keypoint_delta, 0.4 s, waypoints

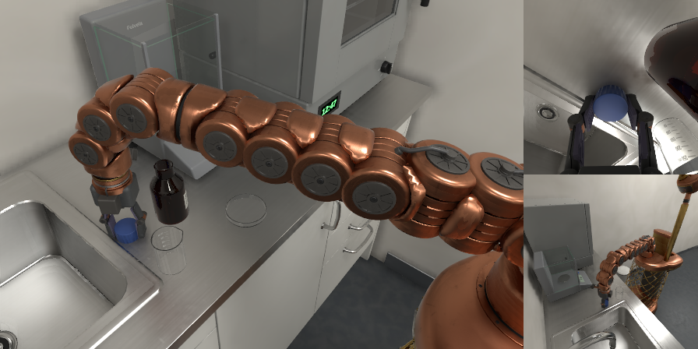R -264 628 544, -2 100 0, 100 2 -2, 46. Camera 1558, 1 66 75, 100 -1 0

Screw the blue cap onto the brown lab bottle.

R501500499508499501489499502
